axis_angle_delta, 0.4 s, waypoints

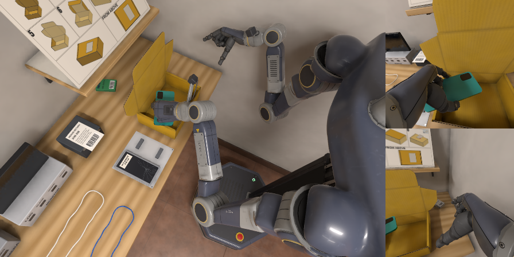R 427 -344 232, 46 39 -80, 78 -60 16, 72, tips 15 -12 123, 15 106 124, 6 44 75, -10 40 67, -21 39 60. L 516 -78 134, 17 -44 -88, -93 -36 0, 44, tips 15 -9 124, 15 -91 126, 6 -45 63, -10 -42 56, -22 -42 50. Base. Camera 340 335 889, 6 -44 -90, -93 -35 11

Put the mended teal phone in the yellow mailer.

right position: 0.0 0.0 0.0; rotation: -0.97 -0.20 0.15 0.1; gripper: 7.2; thumb: 0.0 0.0 0.0; index: 0.0 0.0 0.0; middle: 0.0 -0.1 0.1; ring: 0.0 0.0 0.0; little: 0.0 0.0 0.0
left position: 0.6 -7.4 -2.4; rotation: 0.00 -0.01 -1.00 25.0; gripper: 2.9; thumb: 0.2 -2.0 -0.2; index: 0.1 1.9 0.0; middle: 0.0 0.0 0.0; ring: 0.0 0.0 0.0; little: 0.0 0.0 0.0
base: 0.0 0.0 0.0
